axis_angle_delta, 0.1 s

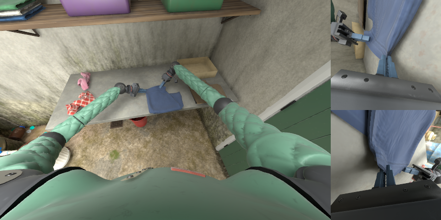R 870 43 872, -31 58 -75, -74 34 58, 4. L 825 183 864, 36 -78 -51, -17 49 -86, 4. Base. Head 0 55. Camera 138 4 1571, 57 0 -82, 0 -100 0

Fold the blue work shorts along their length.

right position: 0.3 0.0 -0.8; rotation: -0.03 0.90 -0.43 2.3; gripper: 0.2
left position: 0.2 0.1 -0.8; rotation: -0.03 1.00 -0.01 3.1; gripper: 0.0
base: 0.0 0.0 0.0
head: 0.2 0.0
